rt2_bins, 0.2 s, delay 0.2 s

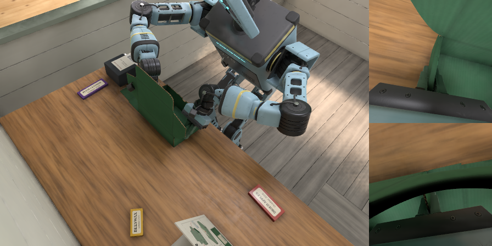R 569 -111 16, 9 0 -100, 1 -100 0, 2. L 561 123 31, 56 0 -83, 1 -100 0, 12. Base. Camera 1018 525 939, -44 -40 -81, -73 67 7

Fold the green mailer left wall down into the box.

0 128 128 128 128 128 128 255 128 128 130 128 128 128 235 128 128 128
